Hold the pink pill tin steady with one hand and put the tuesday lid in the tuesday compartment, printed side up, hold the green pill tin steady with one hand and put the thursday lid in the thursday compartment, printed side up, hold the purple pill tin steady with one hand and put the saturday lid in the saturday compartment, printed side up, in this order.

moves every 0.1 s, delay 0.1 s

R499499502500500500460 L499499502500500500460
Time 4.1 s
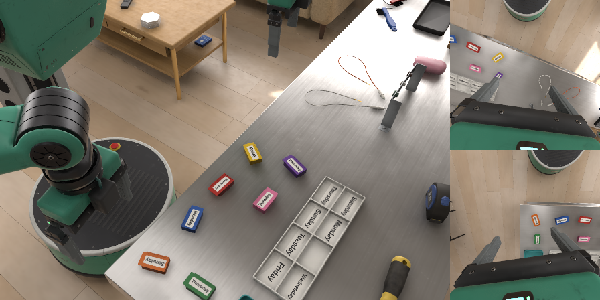C549 R455632323500600500543500590110e364590313 L532620429500600500542500591110e513578520

R504501504500503499460 L499500501500496501460
R511505509499508499460 L499501499501490502460
R522511516498516498470 L499503497502481505464
R533517523497524496500 L498505495502472508500
R540520527496528495500 L497506494501466510500
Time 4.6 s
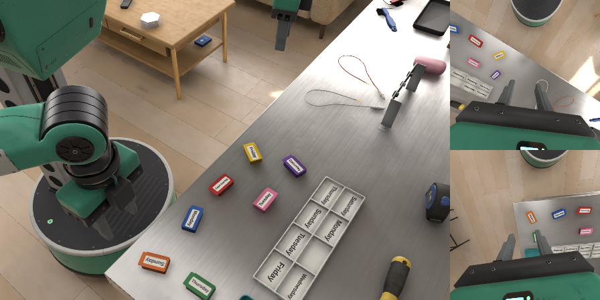C549 R462636327502600498558500581044e368590313 L532621427494600501522500597044e513578518

R541521529496529495500 L497506494499464511500
R541521530495530496500e547497509 L497506494498464510500
R541521530495531496500e554496514 L497506494497464510500
R542521529494531497500 L496506494495463510500e503507512
R542521528494530498500 L496506494494463509500
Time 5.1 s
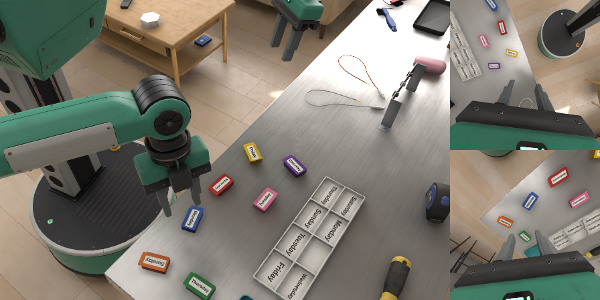C549 R485648342505599487593500537044e392589317 L530625423477597488456500590044e514583517

R542521529494530498500 L497506494493464508500
R541521529494530499500 L497506493492464507500
R541522529493530500500 L497506493490463506500
R542521528493530500500 L497506493490463505500
R541521528494530500500 L497505494489464503500e498499524
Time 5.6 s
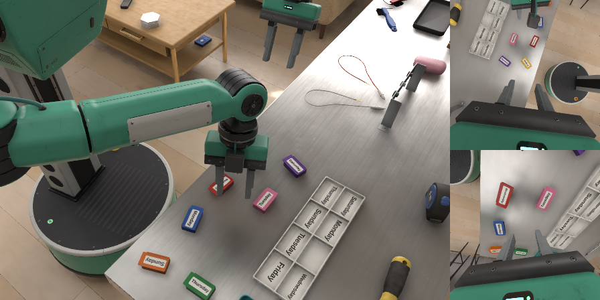C549 R508661358494597475598501481044e424592333 L529629419482589459408500540044e515586530

R540521527495530501500 L496505493489464501500e496492522
R533517523495525502500 L496504494491470501500
R523512517496517501500 L496502495493479501500
R512506508498510500500 L498500497496488500500
hold
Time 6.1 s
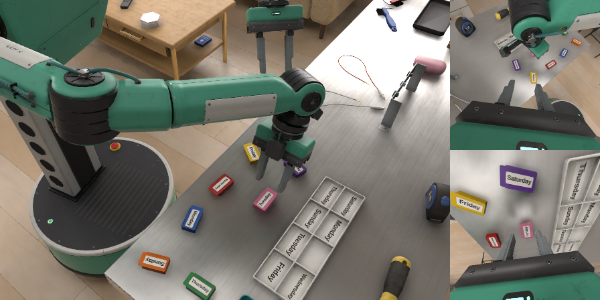C549 R526670370479594472580500441044e448601359 L528631416507581442401499488044e513583540

R499499499 L498499499
hold
hold
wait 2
R498498499 L498498500
hold
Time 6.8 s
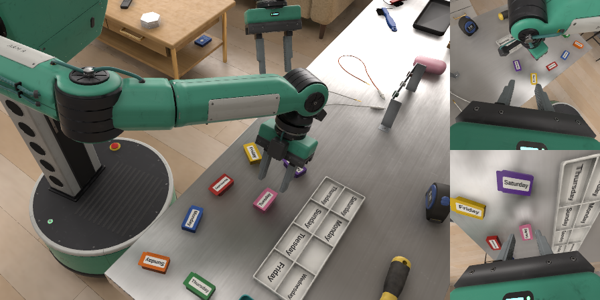C549 R527670370479594473580500439044e449602361 L528631416508581442401500486044e513583541

hold
R498500500
R497503498
R496507495
R496512494501501500500
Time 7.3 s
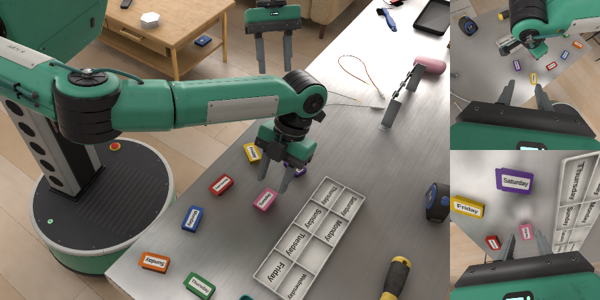C549 R526671369479594473580500439044e449602360 L528631416508581442401500486044e513583541

R496516496
R497514498
R498509499
R499504500 L498499500
hold
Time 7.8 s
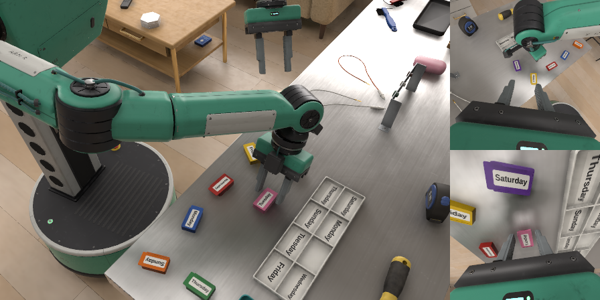C549 R525678367479594473579501439044e448606359 L528631416508581442401500486044e513583541

hold
R498499500
R498499500500500500479
hold
hold
hold
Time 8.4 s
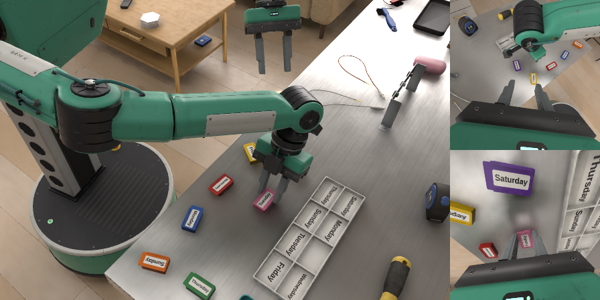C549 R525679367479594473579501439030e448606359 L528631416508581442401500486044e513583541

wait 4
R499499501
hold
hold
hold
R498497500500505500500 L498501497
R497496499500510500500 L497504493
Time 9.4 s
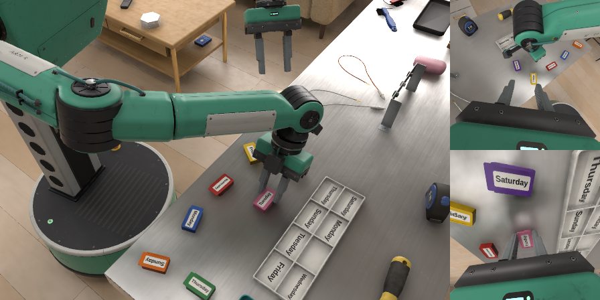C549 R525678368478594474578501438030e448606359 L528631416508581442401500486044e513583541

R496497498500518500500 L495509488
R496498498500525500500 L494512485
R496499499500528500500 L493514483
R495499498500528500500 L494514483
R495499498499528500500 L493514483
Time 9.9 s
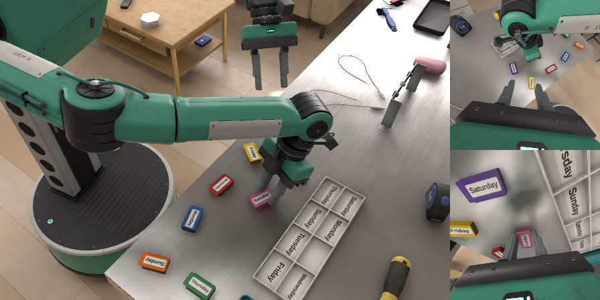C549 R524678367470594485547501412030e450608361 L525638408508581442401499486044e514585534

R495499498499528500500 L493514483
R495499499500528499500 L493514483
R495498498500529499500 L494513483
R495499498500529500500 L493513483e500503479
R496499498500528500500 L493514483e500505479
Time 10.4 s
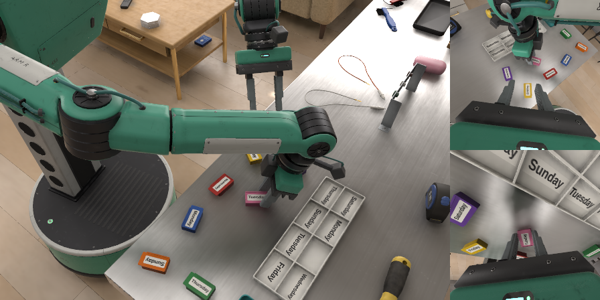C549 R522677366466594502494500400030e448610359 L523646399507581442401499486044e515588524

R496499498500528500500 L494514483500500499500
R495499499501528500500 L494514483
R495499498501529500500 L493513483
R495499498500529500500 L493513483
R496499499500528500500 L494514483
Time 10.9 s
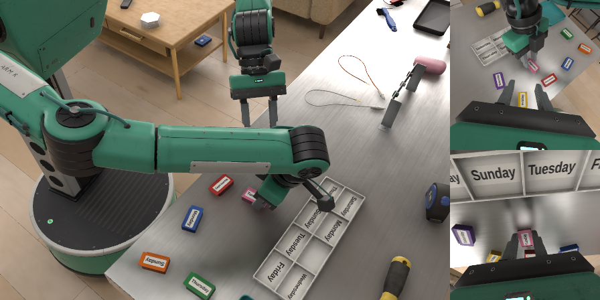C549 R520678364472594520443500418030e444612353 L520654389508581442401500487044e515591514

R496499499500528500500 L494514483
R496499499500529500500 L494514484
R495499499500529500500 L494513484
R495500498500528500500e484499484 L494513484
R496501499500526500500 L494513485
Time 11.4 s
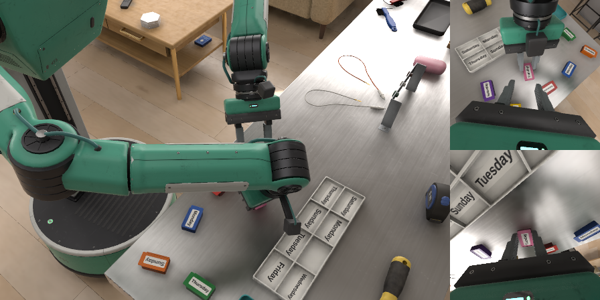C549 R518678364486594531409500459030e435613342 L517662379508581442401500486044e514596503

R497502499500521500500 L495510488
R497503500501514500500 L497506493
L498502497
R498503501500502501500
hold
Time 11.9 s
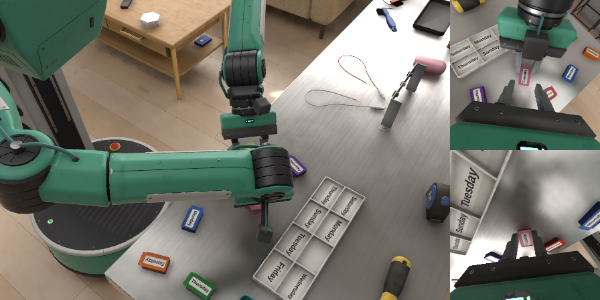C549 R518678363496594534401501486030e428612336 L515666374508581442401500486044e512599497

hold
hold
hold
L500499502
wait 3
R499499501500500500500
hold
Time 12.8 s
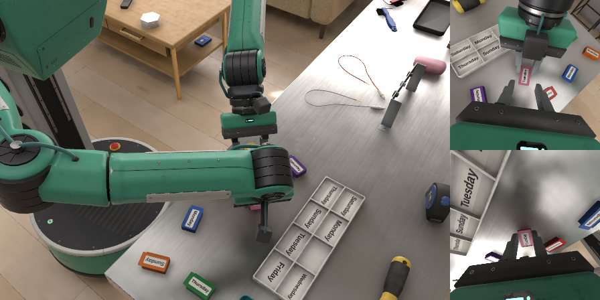C549 R518678363496594534401500487030e428612336 L515666375508581442401500486044e512599497

hold
hold
R499499501500500500500
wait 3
R499499501500500500514 L500503498
L500507494
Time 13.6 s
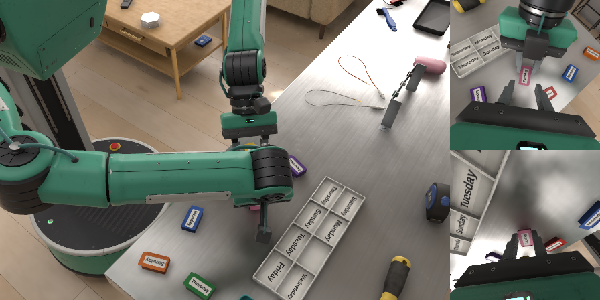C549 R518678363496594535401500487030e428612336 L515666374508581442401500486044e512599497

R499501500498499500500 L500512490
R500502498496499500500 L501516489
R501501492491499499500 L501518494
R501500486487500498500 L500517498
R500499491491500499500 L500512501
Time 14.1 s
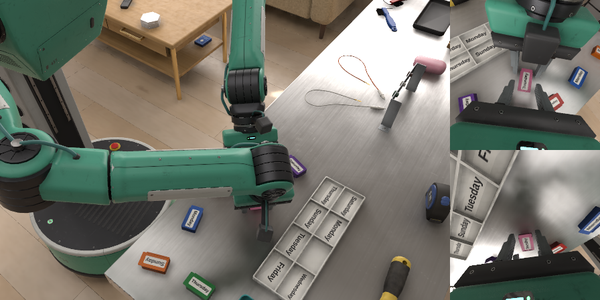C549 R518679360496597525401500486044e428611336 L516674370508581442401500486044e511604492

L499508502
L499503501
R500499501 L499501501
hold
R499499501
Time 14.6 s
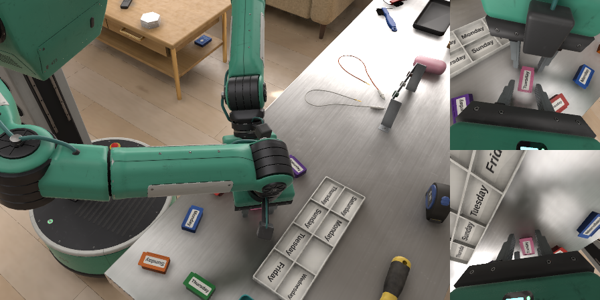C549 R518679358497598520401500486044e428609336 L516678369508581442401500486044e510607491

hold
hold
hold
R500499502
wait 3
R499498501499500500477 L499499501500500500479
hold
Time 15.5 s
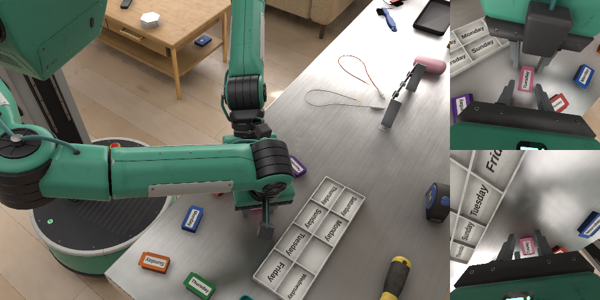C549 R518679358497598520401500486043e429609336 L516678370508581442401500486044e510607492

hold
hold
hold
L499498501500500500493
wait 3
R500499498
R500499493
R501499487
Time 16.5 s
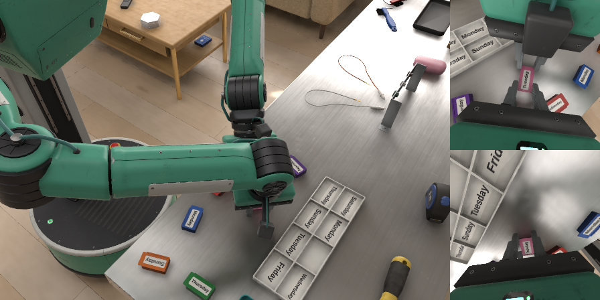C549 R518679358497598520401499486027e429609336 L516678369508581442401500486030e510607491

R502499482
R502499480
R502499481
R501499486
R500498491
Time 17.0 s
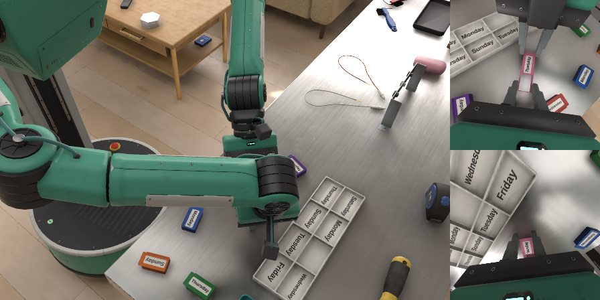C549 R520679348497598520401500486027e429610337 L516678369508581442401500486030e510607491

R500491496500500500500
R499483500
R499479501
R499480501 L499499502
R499487501
